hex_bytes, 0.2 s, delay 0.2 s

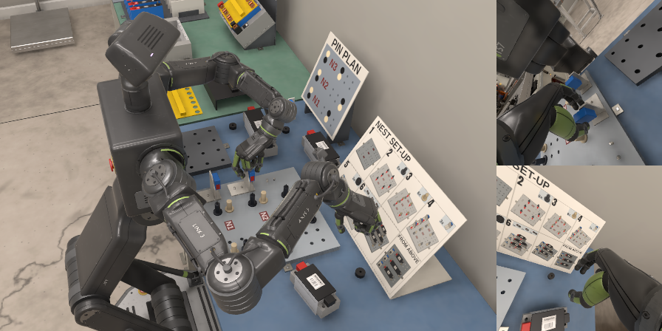R 250 959 795, -1 100 1, 100 1 7, 41, tips 15 19 124, 24 75 125, 7 75 125, -10 40 66, -21 39 60. L 1 1098 1139, 4 99 -14, 94 1 33, 34, tips 15 -23 124, 24 -72 125, 6 -71 125, -10 -40 62, -22 -39 56. Base. Camera 1174, 0 69 73, 100 0 0

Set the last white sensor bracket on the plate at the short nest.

8008008008008008008E080080080080080080080080080080080080080080080090B8966B27A3820577A4F80080080080080080080080080080080081180A80780D800800800
